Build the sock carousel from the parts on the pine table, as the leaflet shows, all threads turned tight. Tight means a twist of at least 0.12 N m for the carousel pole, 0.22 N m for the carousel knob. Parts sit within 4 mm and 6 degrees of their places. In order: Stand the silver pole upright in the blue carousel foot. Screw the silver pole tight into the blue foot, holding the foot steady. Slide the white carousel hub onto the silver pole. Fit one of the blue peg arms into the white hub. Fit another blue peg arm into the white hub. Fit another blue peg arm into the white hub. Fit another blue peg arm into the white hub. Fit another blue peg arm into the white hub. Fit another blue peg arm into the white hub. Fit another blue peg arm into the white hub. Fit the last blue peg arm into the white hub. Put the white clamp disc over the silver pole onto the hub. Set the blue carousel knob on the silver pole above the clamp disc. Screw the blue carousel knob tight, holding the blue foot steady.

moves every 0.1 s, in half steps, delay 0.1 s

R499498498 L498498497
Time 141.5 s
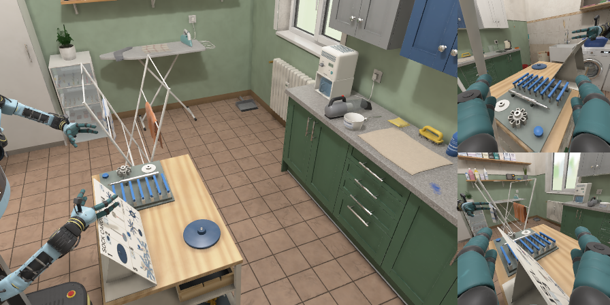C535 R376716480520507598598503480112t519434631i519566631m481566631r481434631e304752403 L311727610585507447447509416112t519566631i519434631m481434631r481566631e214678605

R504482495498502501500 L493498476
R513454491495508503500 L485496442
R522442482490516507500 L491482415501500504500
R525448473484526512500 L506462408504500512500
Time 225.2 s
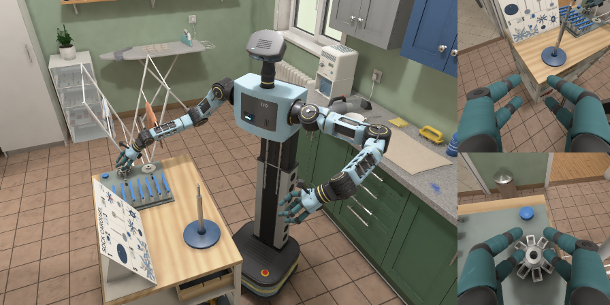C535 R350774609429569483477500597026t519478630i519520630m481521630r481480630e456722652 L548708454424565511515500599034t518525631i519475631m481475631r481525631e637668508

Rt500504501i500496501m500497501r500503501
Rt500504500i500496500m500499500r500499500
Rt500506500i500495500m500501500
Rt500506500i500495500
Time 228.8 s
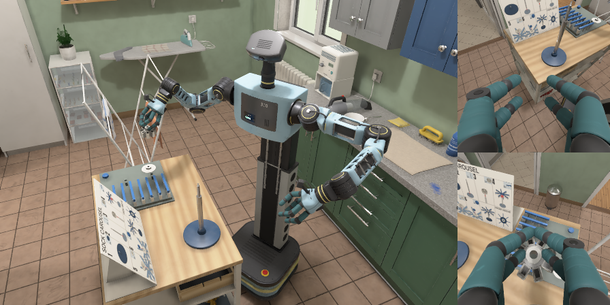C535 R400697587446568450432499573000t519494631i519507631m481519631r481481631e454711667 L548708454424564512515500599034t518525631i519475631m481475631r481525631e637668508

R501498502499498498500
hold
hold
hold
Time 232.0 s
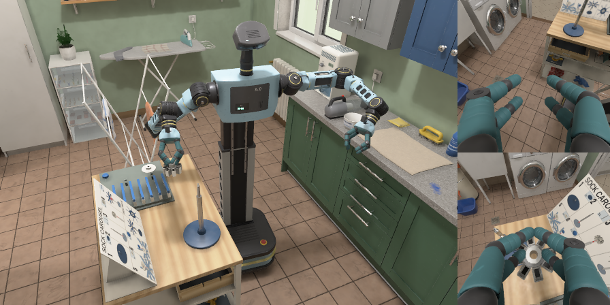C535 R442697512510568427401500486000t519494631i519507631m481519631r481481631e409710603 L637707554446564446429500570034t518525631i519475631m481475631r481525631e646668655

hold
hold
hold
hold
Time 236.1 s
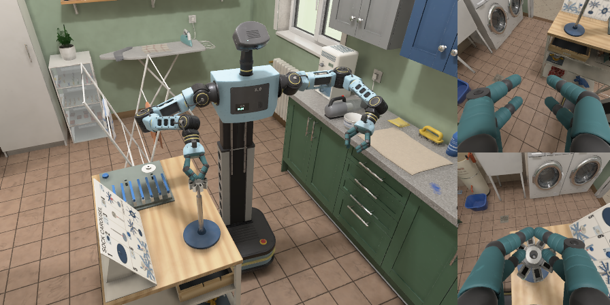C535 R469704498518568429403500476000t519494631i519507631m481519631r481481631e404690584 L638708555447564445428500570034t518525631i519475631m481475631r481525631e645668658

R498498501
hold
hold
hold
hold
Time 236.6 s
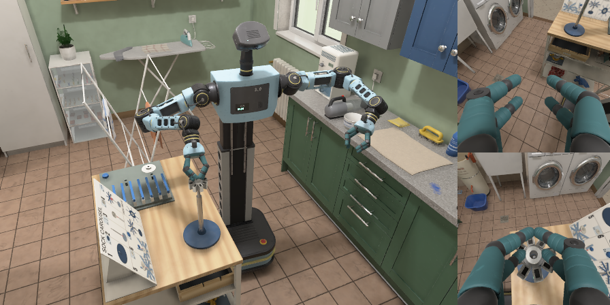C535 R469704498518568429403500476000t519494631i519507631m481519631r481481631e404690584 L638708555447564445428500570034t518525631i519475631m481475631r481525631e645668658

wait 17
Rt500501499
R498504504
R498522504
R498542504t500502499
R498556501
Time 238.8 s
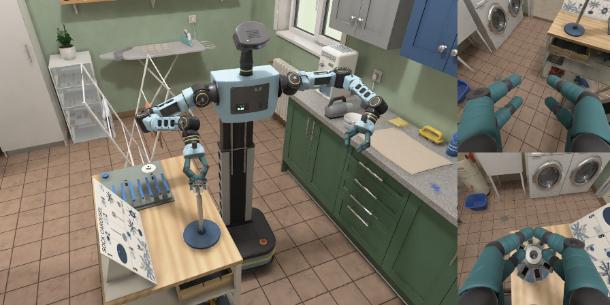C535 R469706498518568429403500476000t519493630i519507631m481519631r481481631e404690585 L638708555447564445428500570034t518525631i519475631m481475631r481525631e645668658

R497556502
R498548501
R498536504i500498499
R500522503t500495500i500504500m500499499r500501499
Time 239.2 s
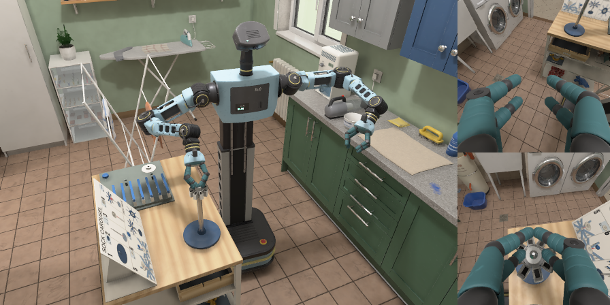C535 R469715498518568429403500476000t519494630i519507631m481519631r481481631e404695587 L638708555447564445428500570034t518525631i519475631m481475631r481525631e645668658

Rt500484501i500515501m500504500r500496500
R498504501t500480501i500521501m500507500r500494500
Rt500484500m500507500r500494500
Rt500492500m500504500
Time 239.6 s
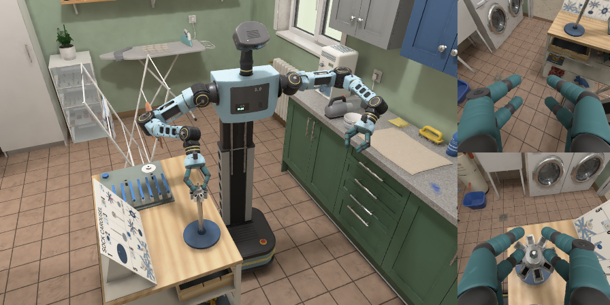C535 R469718498518568429403500476029t519477631i519522632m481523631r481477631e405696588 L638708555447564445428500570034t518525631i519475631m481475631r481525631e645668658

Ri500503499r500498500
Rt499500500
Rt500501500
hold
R497494507e497492502
R493474522i500499500
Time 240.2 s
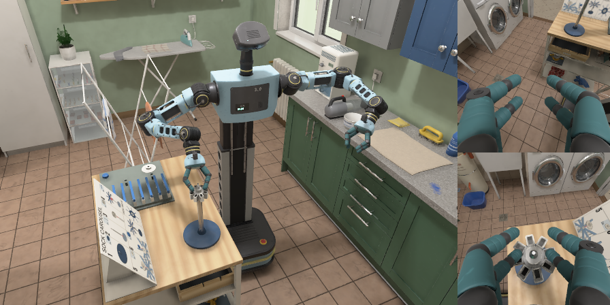C535 R469718498518568429403500476038t519473631i519527631m481526631r481474631e405696588 L638708555447564445428500570034t518525631i519475631m481475631r481525631e645668658

R485454538t500505500i500494500m500495500r500504500
R465452554504496499500i500490500
R441462562508492501500t500505500i500496500m500495500r500504500
R412484565515486504500t500505500i500496500m500495500r500504500
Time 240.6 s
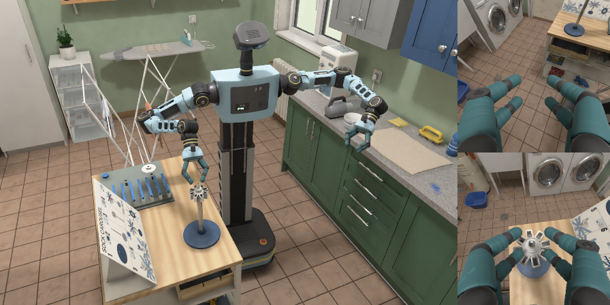C535 R466711504519569430403500475027t519477631i519521631m481522631r481477631e403696592 L638708555447564445428500570034t518525631i519475631m481475631r481525631e645668658

R390502566519480506500t500505500i500497500r500504500
R379512564523476508500t500501500i500499500m500499500r500501500
R376516564523476508500t500505498i500493498m500493498r500507498
R376518564521476509500t500501500i500501500m500499500r500499500
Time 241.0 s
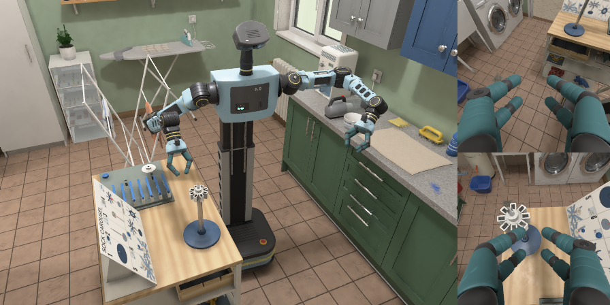C535 R448711515524576440407501463021t519481631i519518631m481518631r481480631e406706607 L638708555447564445428500570034t518525631i519475631m481475631r481525631e645668658

R378522563521478509500t500503499i500496499m500495499r500504499
R376528561523480511500t500505499i500492498m500492498r500508498
R377534555521484512500t500499501i500501501m500502501r500500501
R377542551521488512500
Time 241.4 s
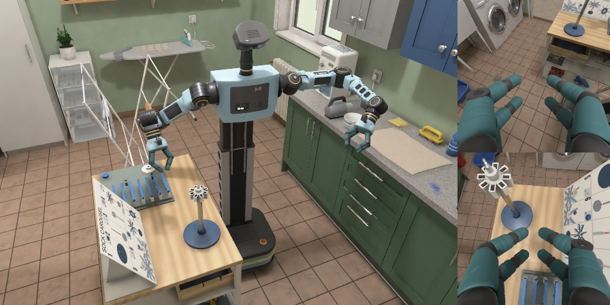C535 R427715525527584453412501452010t519486630i519513629m481512629r481486629e408709615 L638708555447564445428500570034t518525631i519475631m481475631r481525631e645668658

R379546547518492512500
R378554543518496512500e492484523
R380558539517500510500
R381564536517504510500
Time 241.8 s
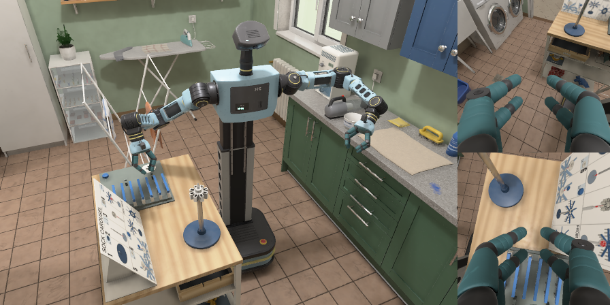C535 R407723533524590463415501448018t519483631i519517631m481517631r481483631e408708620 L638708555447564445428500570034t518525631i519475631m481475631r481525631e645668658

R383568532517506510500
R385572528515508511500
R385574525515510511500
R387576524515512511500
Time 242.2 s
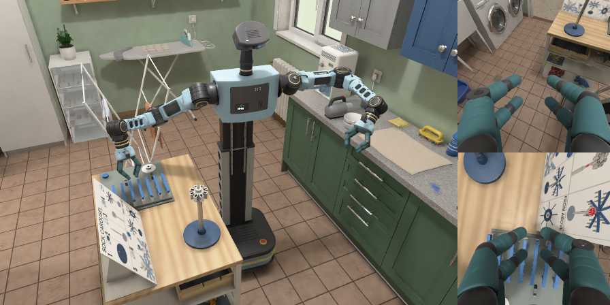C535 R387735537519594470413502450018t519483631i519517631m481517631r481483631e406706621 L638708555447564445428500570034t518525631i519475631m481475631r481525631e645668658

R389578523514514510500
R387578521514514510500
R389580520514514510500
R391582519514512510500
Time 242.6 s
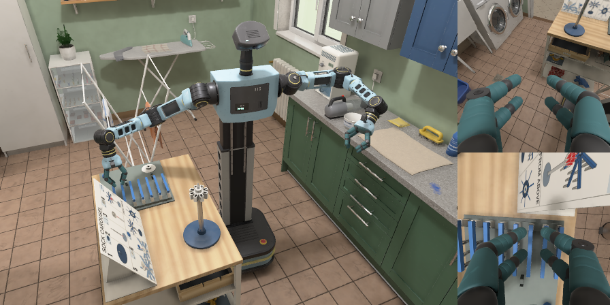C535 R368748541513596477410502457018t519483631i519517631m481517631r481483631e404703617 L638708555447564445428500570034t518525631i519475631m481475631r481525631e645668658

R402586514514510510500
R425590502511508509500
R453586492
R476558490
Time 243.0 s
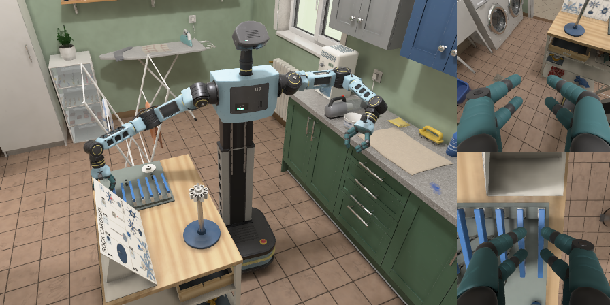C535 R353763542509598484407503462018t519483631i519517631m481517631r481483631e402699605 L638708555447565445428500570034t518525631i519475631m481475631r481525631e645668658

R489528495
hold
hold
hold
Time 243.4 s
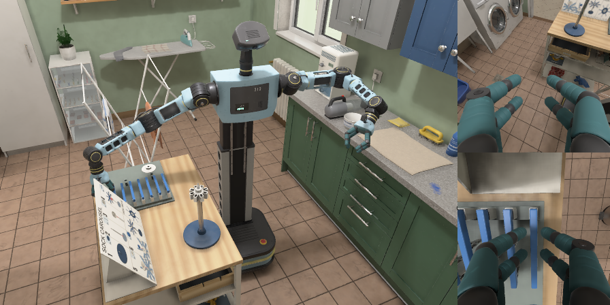C535 R350769541507599485407501463018t519483631i519517631m481517631r481483631e403699598 L638708554447565445428500570034t518525631i519475631m481475631r481525631e645668658

R500514503500500503500
R501526502501500504500
R501534502
R501530502t500506500i500495500m500495500r500505500
